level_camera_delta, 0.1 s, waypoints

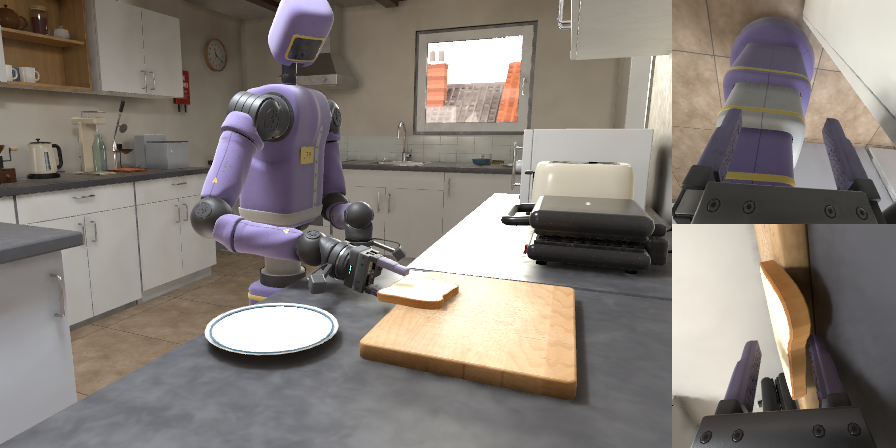R 102 249 791, 80 21 -56, -17 98 12, 40. L 52 367 1125, 0 100 0, -42 0 -91, 68. Camera 708, 0 18 98, 100 0 0

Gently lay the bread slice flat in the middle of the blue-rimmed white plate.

R503499498500500500500 L500500499500500500500
